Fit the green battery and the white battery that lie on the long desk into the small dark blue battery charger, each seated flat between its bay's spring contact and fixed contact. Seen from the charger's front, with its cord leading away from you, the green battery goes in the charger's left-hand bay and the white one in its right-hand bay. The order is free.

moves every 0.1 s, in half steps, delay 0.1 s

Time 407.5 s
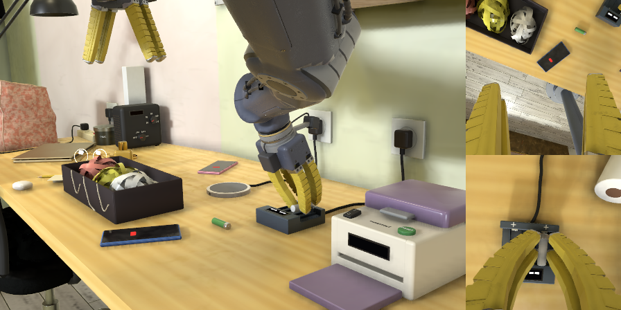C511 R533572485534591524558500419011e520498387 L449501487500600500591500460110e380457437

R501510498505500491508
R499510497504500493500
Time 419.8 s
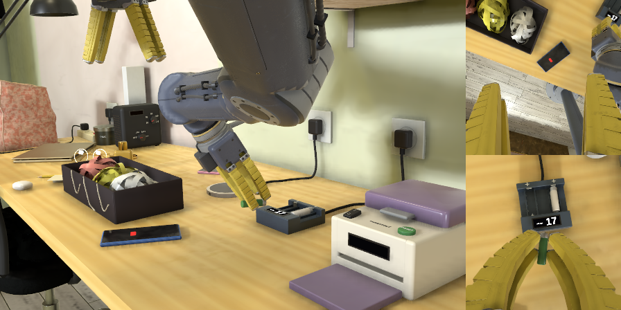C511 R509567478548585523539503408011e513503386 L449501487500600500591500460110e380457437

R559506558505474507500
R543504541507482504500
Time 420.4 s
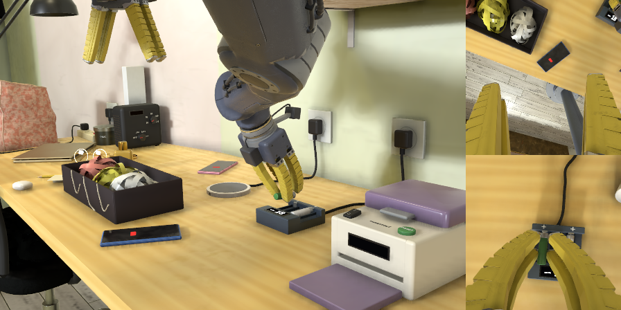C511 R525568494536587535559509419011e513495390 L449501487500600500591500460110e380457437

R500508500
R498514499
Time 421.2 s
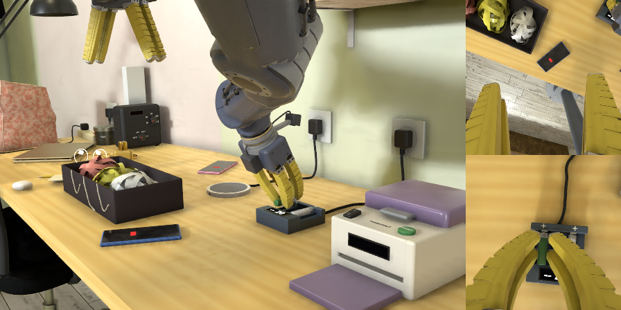C511 R525572494536586535559509419011e510496390 L449501487500600500591500460110e380457437

R503502502502500497500
R502506501503500495500
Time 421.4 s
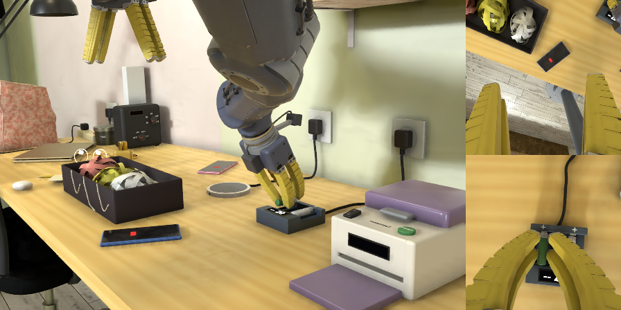C511 R526572494536586536559509419011e509496390 L449501487500600500591500460110e380457437

R500510500507500492500
R498512499508500491510
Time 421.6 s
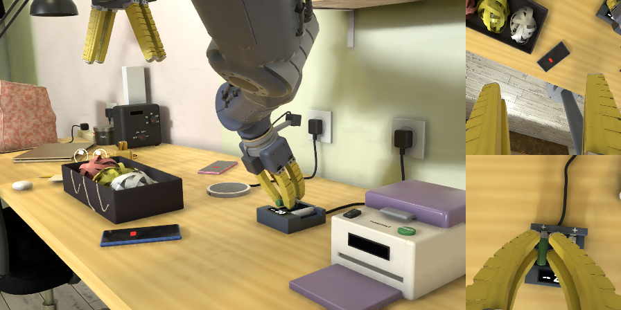C511 R526572494537585536559509420011e509496390 L449501487500600500591500460110e380457437

R499510497507500492508
R499510497504500493500
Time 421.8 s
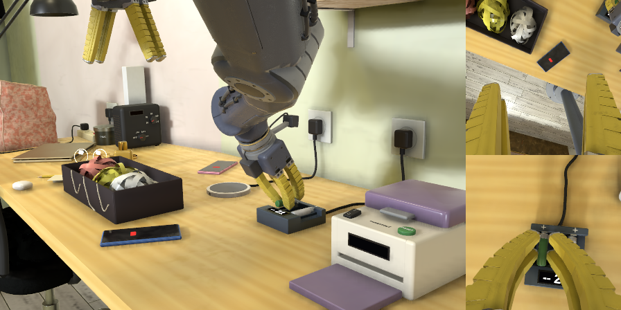C511 R526572494541583539559509420012e511498389 L449501487500600500591500460110e380457437

hold
hold
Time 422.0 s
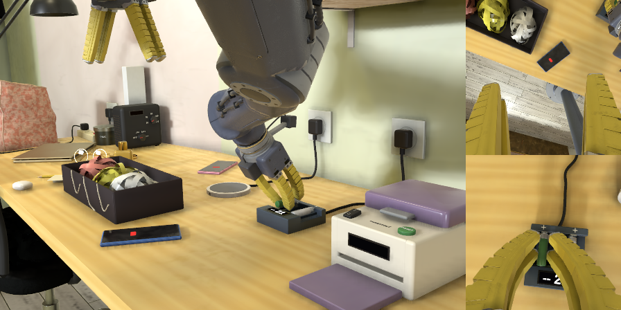C511 R526572494543581541559509420011e512499388 L449501487500600500592500460110e380457437

hold
hold
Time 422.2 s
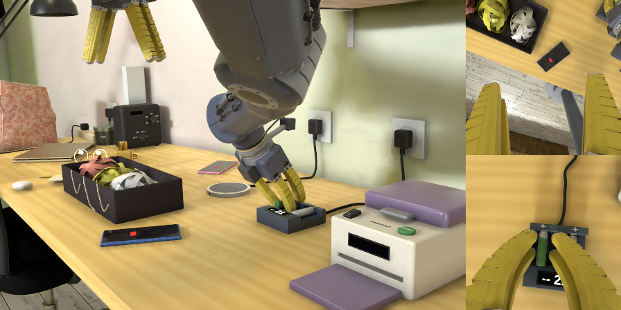C511 R526574494543581541559508420021e511499388 L449501487500600500591500460110e380457437

hold
hold
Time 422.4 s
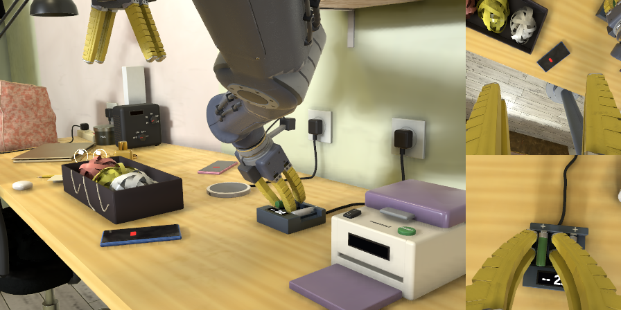C511 R526574494543581541559508420021e511499388 L449501487500600500591500460110e380457437

R495484497
R488470493497502498479
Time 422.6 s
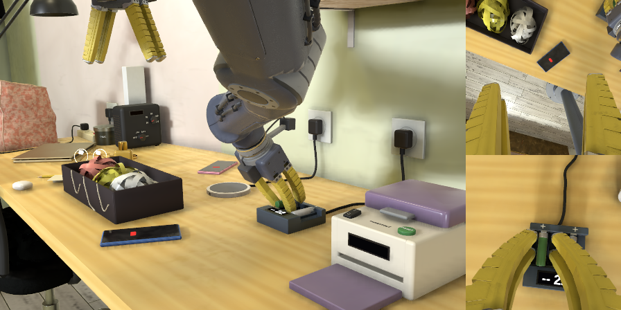C511 R526574494543581541559508420021e511499388 L449501487500600500591500460110e380457437

R492474493
R497488498497502498500
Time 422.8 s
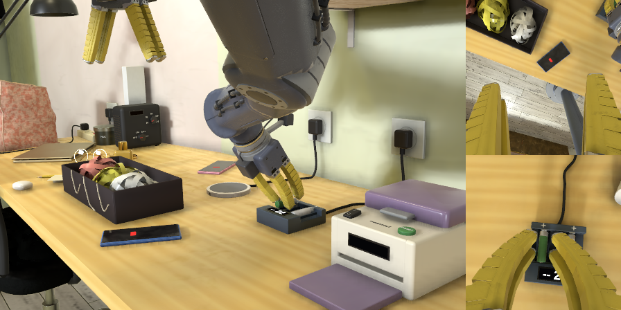C511 R525570493544581540559507420021e513499388 L449501487500600500591500460110e380457437

hold
hold
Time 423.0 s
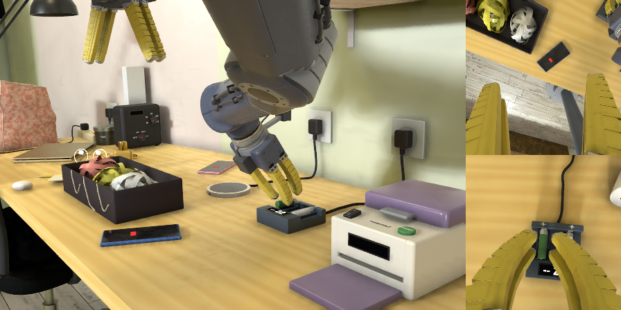C511 R524569493545581538559506419021e514499388 L449501487500600500591500460110e380457437

R500502500
R500506500
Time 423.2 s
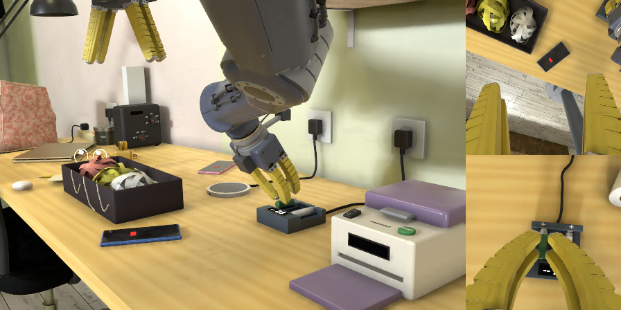C511 R524569493545581538558505419003e513499388 L449501487500600500591500460110e380457437

R500514500
R500518500
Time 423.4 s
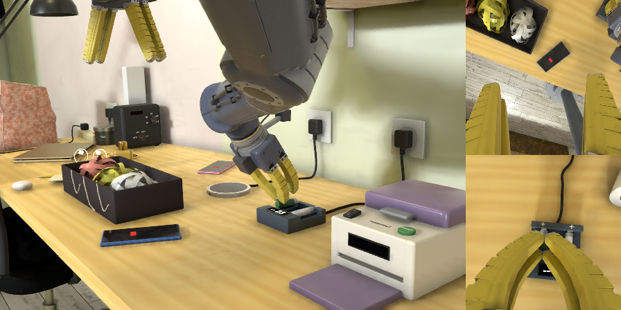C511 R524570493545581538558506419000e513499388 L449501487500600500591500460110e380457437

R501524498
R499526497
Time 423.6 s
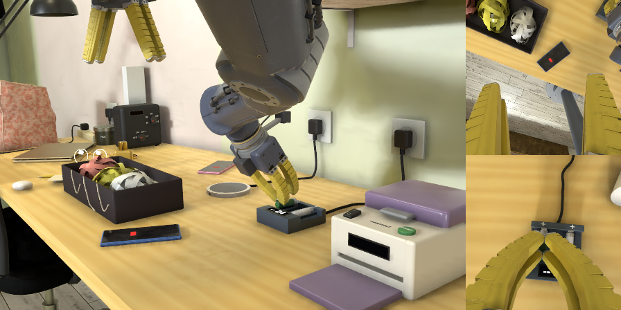C511 R524570493545581538559506419000e511499389 L449501487500600500591500460110e380457437

R500526496
R502524497
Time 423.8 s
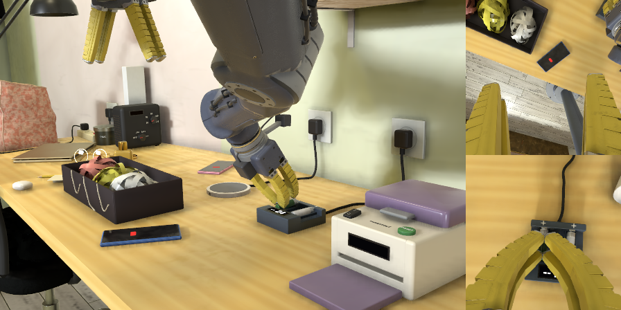C511 R524572493545581538559506419000e510499389 L449501487500600500591500460110e380457437

hold
hold
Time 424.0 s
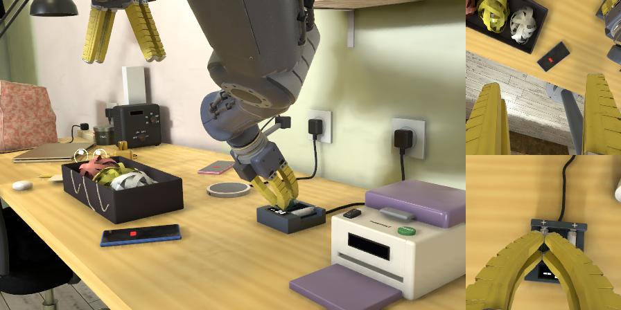C511 R524573493545581538559506419000e509499389 L449501487500600500591500460110e380457437

hold
R499500497502492497500e530504492
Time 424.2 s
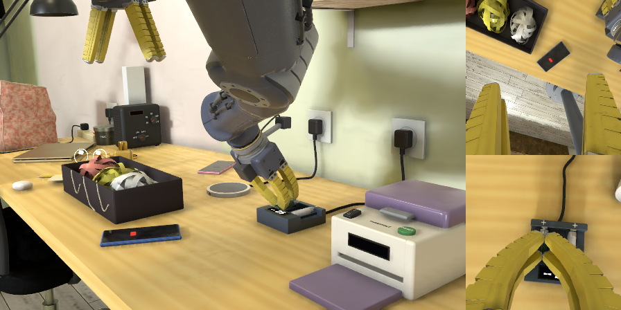C511 R524573493545581538559506419000e509499389 L449501487500600500591500460110e380457437

R499482502504482493500
R515478514507478492500
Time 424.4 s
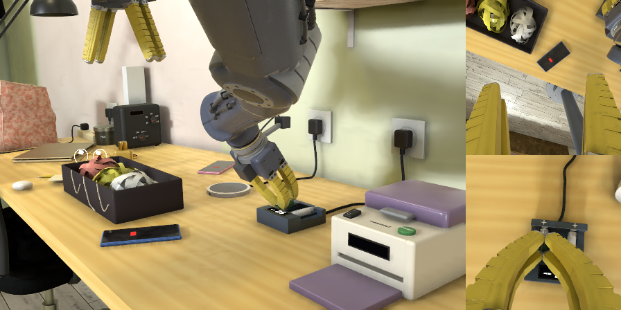C511 R524572493545580540560506421000e512499388 L449501487500600500591500460110e380457437

R528484523506478494500
R529496522
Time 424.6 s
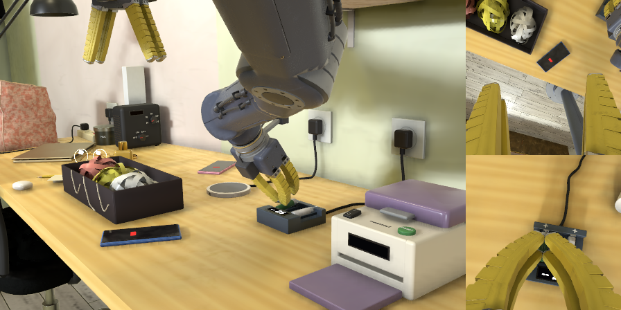C511 R525570494544578545567505426000e518499387 L449501487500600500591500460110e380457437

R519500516501496498500
hold
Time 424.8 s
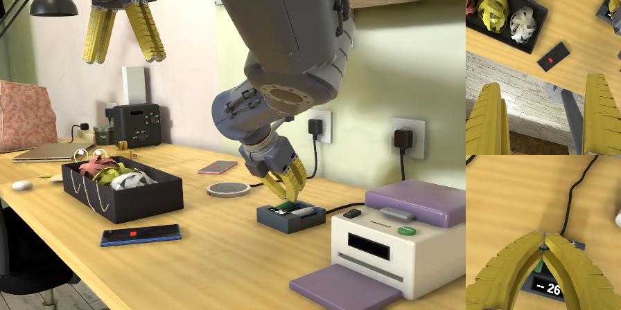C511 R529569497542577548571505430000e518498387 L449501487500600500591500460110e380457437

hold
hold
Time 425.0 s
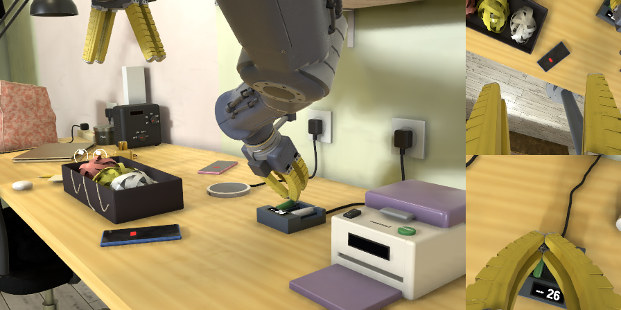C511 R529569498542577549571505430000e517498388 L449501487500600500591500460110e380457437

R502508501
R503516502
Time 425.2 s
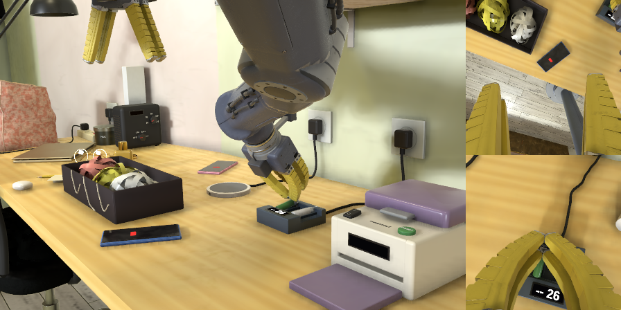C511 R530569498542577549571505430000e517498387 L449501487500600500591500460110e380457437

R503520499
R502522497
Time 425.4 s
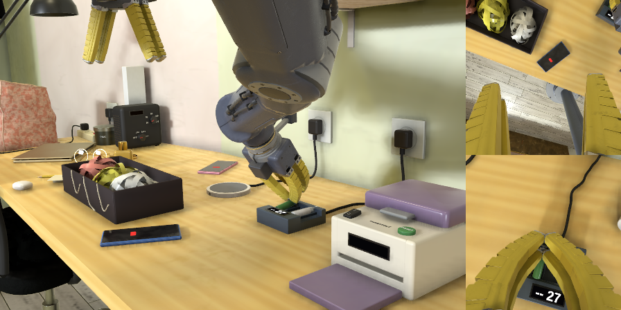C511 R530571498542576549571505430000e515498388 L449501487500600500591500460110e380457437

R500528496
R500530493
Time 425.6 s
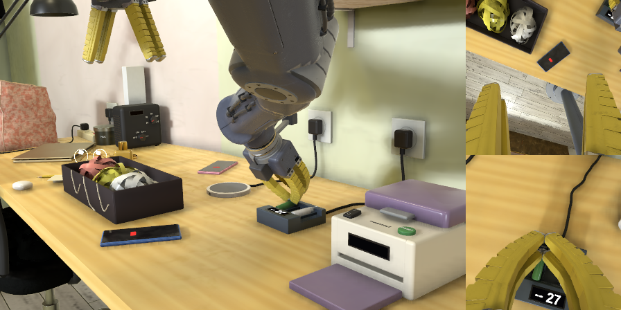C511 R530571498542576549571505430000e514498388 L449501487500600500591500460110e380457437

hold
hold
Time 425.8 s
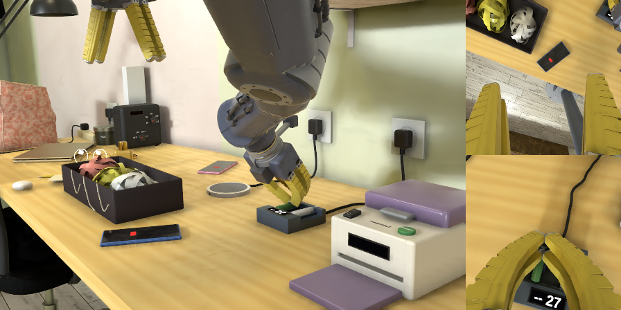C511 R530573498543576549571505430000e513499388 L449501487500600500591500460110e380457437

R499522495
hold
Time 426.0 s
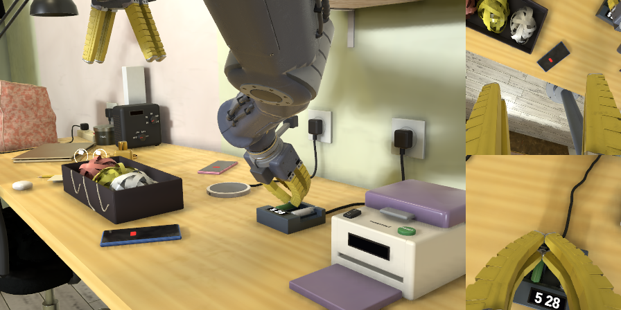C511 R530573498542576549571505430000e514499388 L449501487500600500591500460110e380457437

hold
R500504493
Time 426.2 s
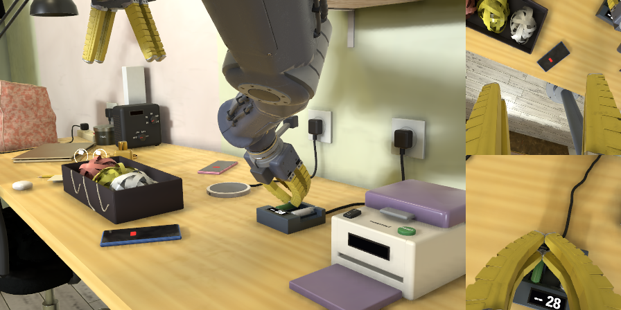C511 R531573498542576549571505430000e513499388 L449501487500600500591500460110e380457437

R498486492
R501464494
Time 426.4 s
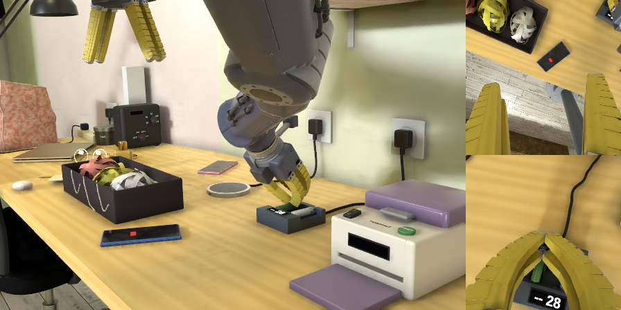C511 R530572498542576549571505430000e514499388 L449501487500600500591500460110e380457437

R503442495500500500540
R504432489500500500540
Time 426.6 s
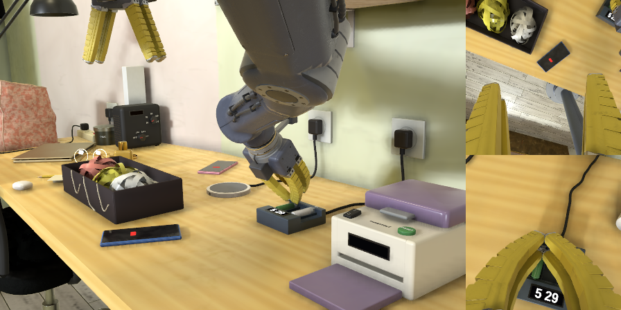C511 R530571497542576549571505430000e519499387 L449501487500600500591500460110e380457437

R507430481500500500540
R505442480499500502540
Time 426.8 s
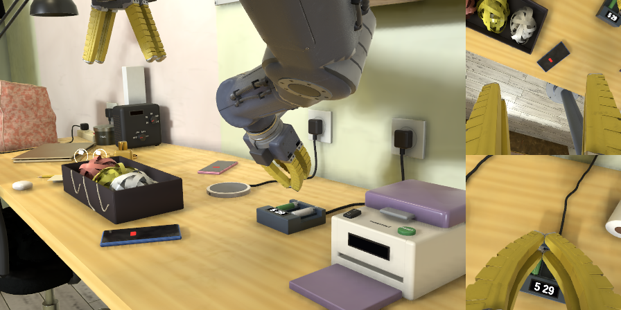C511 R530564496542576549571505430000e526497385 L449501487500600500591500460110e380457437

R504458486499500502540
R502478492500500500540
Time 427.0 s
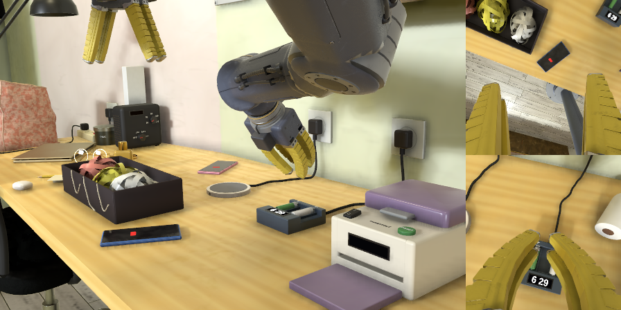C511 R531556494542576549571505430013e532496383 L449501487500600500591500460110e380457437

R502494497500500500540
R500502500500500500540
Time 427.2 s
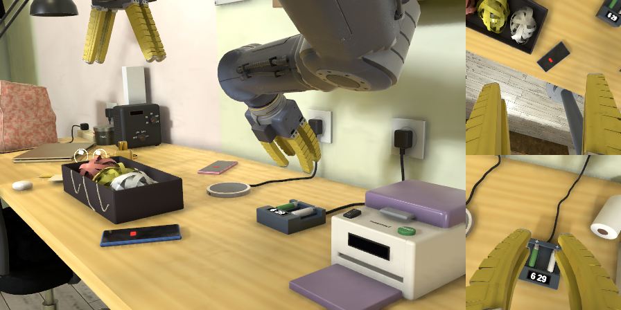C511 R531552492542576549572506430046e534495382 L449501487500600500591500460110e380457437

R499500502500500500540
R500500500498500499536
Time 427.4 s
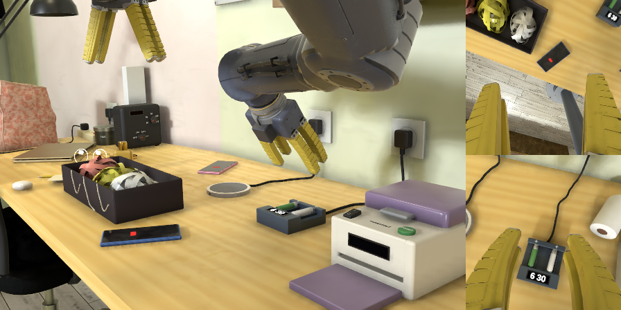C511 R532552492542576549571506430074e534495382 L449501487500600500591500460110e380457437

hold
R500500500500500500500
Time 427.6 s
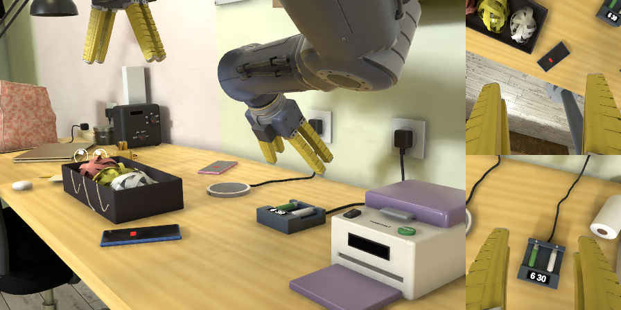C511 R531552492542576549572505430094e534495382 L449501487500600500591500460110e380457437

hold
hold
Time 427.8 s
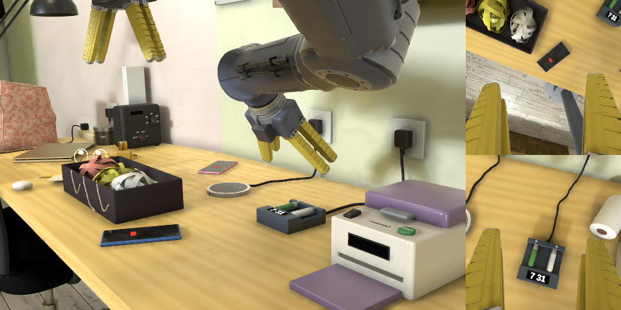C511 R531552492542577549572505430110e534495383 L449501487500600500591500460110e380457437

hold
hold
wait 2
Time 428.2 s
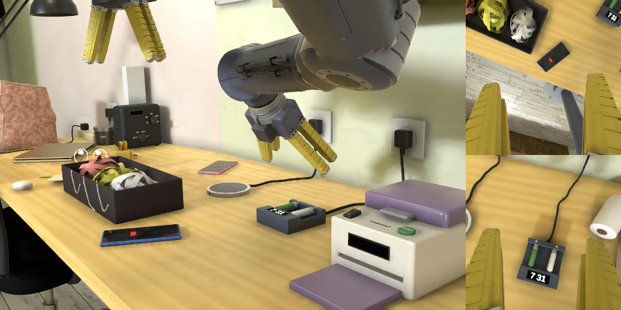C511 R532552492542577549572505430110e534495382 L449501487500600500591500460110e380457437

hold
hold
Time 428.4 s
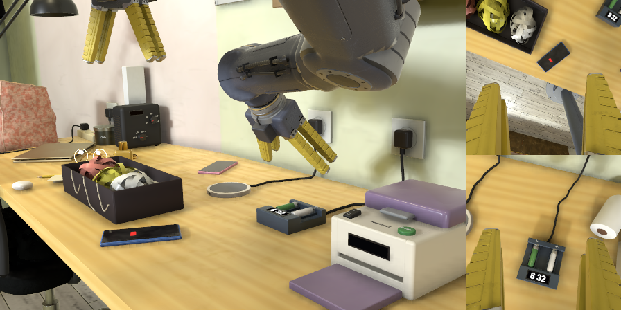C511 R532552492542577549572505430110e534495382 L449501487500600500591500460110e380457437

hold
hold
hold
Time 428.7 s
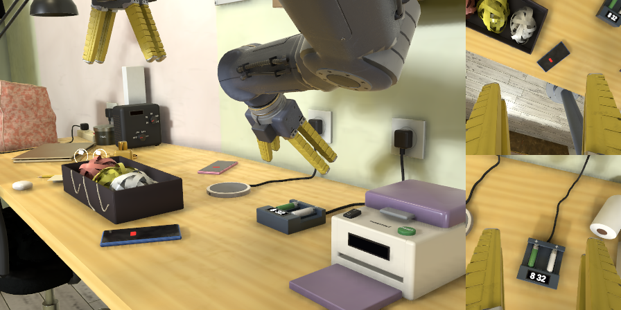C511 R532552492542577549572505430110e534495382 L449501487500600500591500460110e380457437

hold
hold
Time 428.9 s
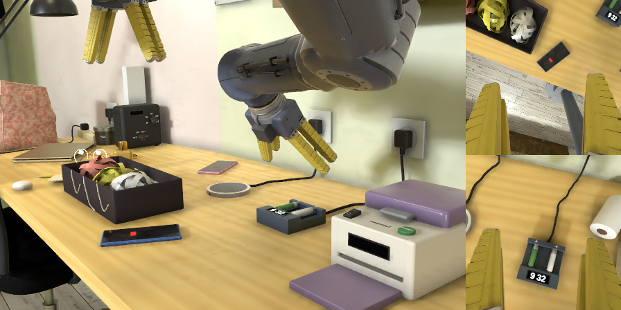C511 R532552492542577549572505430110e534495382 L449501487500600500591500460110e380457437

done
